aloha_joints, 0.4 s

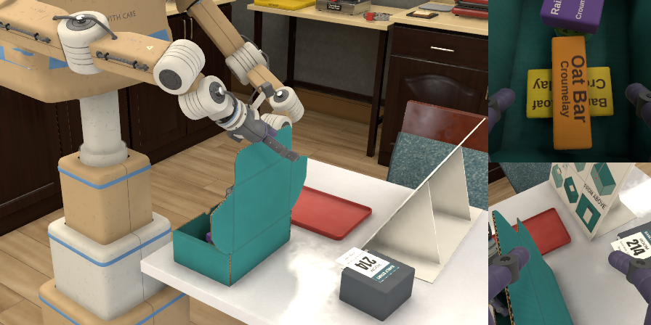R joints 82 -1 -72 20 -58 27 140, 580 13 334, 19 80 -57, 90 -37 -22, 71, tips 0 -44 146, 0 43 146. L joints 38 16 -44 54 -61 -17 100, 425 92 69, 9 -58 -81, -99 -15 0, 101, tips 0 59 146, 0 -58 147. Torso joints 626. Base. Camera 1237 -926 816, -57 71 -42, 77 63 2
[0.664, 0.279, -0.761, 0.949, -1.057, -0.297, 1.743, 0.80, 0.000, 0.059, 0.146, 0.000, -0.058, 0.147, 1.427, -0.017, -1.259, 0.345, -1.018, 0.477, 2.442, 0.56, 0.000, -0.044, 0.146, 0.000, 0.043, 0.146, 0.626, 0.000, 0.000, 0.000]

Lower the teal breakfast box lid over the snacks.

[0.602, 0.394, -0.668, 1.348, -1.176, -0.376, 2.021, 0.56, 0.000, 0.046, 0.146, 0.000, -0.039, 0.147, 1.425, -0.018, -1.264, 0.343, -1.013, 0.481, 2.444, 0.57, 0.000, -0.044, 0.146, 0.000, 0.044, 0.146, 0.628, 0.000, 0.000, 0.000]
